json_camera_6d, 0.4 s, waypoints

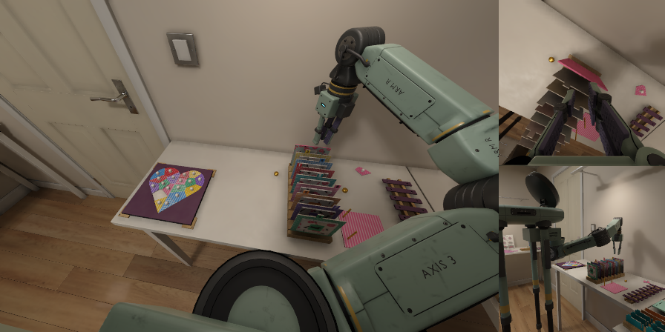R 234 -92 541, -1 67 74, 93 -26 25, 22. Base. Head 10 48. Camera 539, 0 -67 -74
{"arm": {"position": [0.234, -0.092, 0.541], "rotation": [-0.365, -0.692, 0.623, 0.931, -0.264, 0.252], "gripper": 0.022}, "base": [0.000, 0.000, 0.000], "head": [0.175, 0.836]}

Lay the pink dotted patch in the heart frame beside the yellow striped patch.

{"arm": {"position": [0.383, -0.092, 0.561], "rotation": [-0.746, -0.494, 0.446, 0.666, -0.554, 0.500], "gripper": 0.022}, "base": [0.000, 0.000, 0.000], "head": [0.174, 0.836]}
